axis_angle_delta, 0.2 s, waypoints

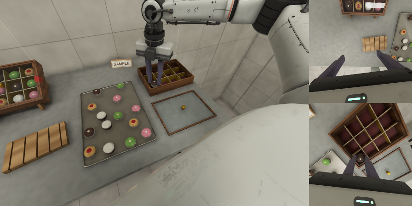R 500 -284 56, -1 0 -100, -82 -58 1, 34. L 484 289 202, 0 0 -100, 0 -100 0, 128. Head -33 49. Camera 135 -43 409, 55 -36 -76, -55 -84 0

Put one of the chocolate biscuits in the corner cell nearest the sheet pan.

right position: 0.0 0.0 -0.6; rotation: -0.36 -0.66 0.65 0.8; gripper: 4.4
left position: 0.0 0.1 0.0
head: 0.3 0.0
